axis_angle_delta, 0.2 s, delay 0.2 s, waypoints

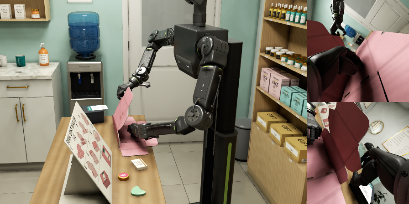R 378 -257 142, 39 8 -92, 79 47 38, 16, tips 14 20 90, 14 59 92, 5 37 63, -8 33 56, -18 33 50. L 368 -51 9, 19 -50 -85, 9 87 -49, 0, tips 12 -43 99, 19 -52 105, 6 -49 105, -8 -36 49, -19 -35 44. Base. Camera 802 1561 768, -30 -90 -32, -95 31 1

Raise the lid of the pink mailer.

right position: -3.9 0.6 -1.8; rotation: 0.49 -0.71 0.51 5.3; gripper: 1.5; thumb: 0.0 0.0 0.1; index: 0.0 -0.1 0.0; middle: 0.0 0.0 0.0; ring: 0.0 0.0 0.0; little: 0.0 0.0 0.0
left position: -0.1 0.0 -1.5; rotation: 1.00 -0.03 0.05 1.4; thumb: 0.1 0.7 0.3; index: 0.0 0.5 -0.1; middle: 0.0 0.1 -0.1; ring: 0.0 0.0 -0.1; little: 0.0 0.0 -0.1
base: 0.0 0.0 0.0
